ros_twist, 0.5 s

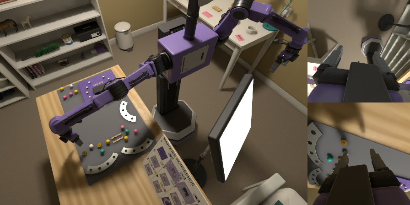R 128 -841 100, -1 0 -100, -87 -49 1, 68. L 440 390 306, 0 0 -100, 0 -100 0, 94. Base. Camera 714 -621 1060, -49 27 -83, 52 86 -3

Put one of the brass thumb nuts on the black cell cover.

right_twist: {linear: {x: 0.000, y: 0.000, z: 0.000}, angular: {x: 0.00, y: 0.00, z: 0.00}}
right_gripper: {position: 0.068}
left_twist: {linear: {x: 0.000, y: 0.000, z: 0.000}, angular: {x: 0.00, y: 0.00, z: 0.00}}
left_gripper: {position: 0.094}
cmd_vel: {linear: {x: 0.108, y: 0.000}, angular: {z: 0.000}}
